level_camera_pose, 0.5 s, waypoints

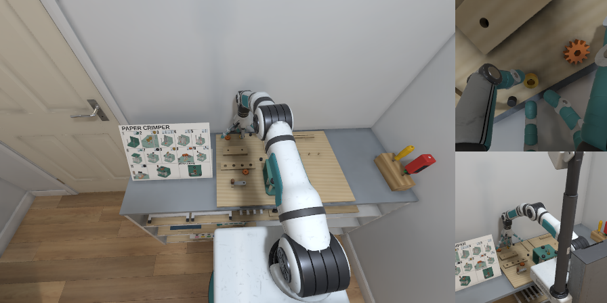R 82 841 752, 0 100 0, -5 0 100, 38, tips 0 -27 147, 112 -36 129, 16 22 147, -16 22 147, -113 -36 129. Base. Camera 905, 0 81 59, 100 0 0
R521710438500600500495500600038t500500500i500500500m500500500r500500500l500500500 B500500500

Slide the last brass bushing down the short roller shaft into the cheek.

R521717438500600500494500600038
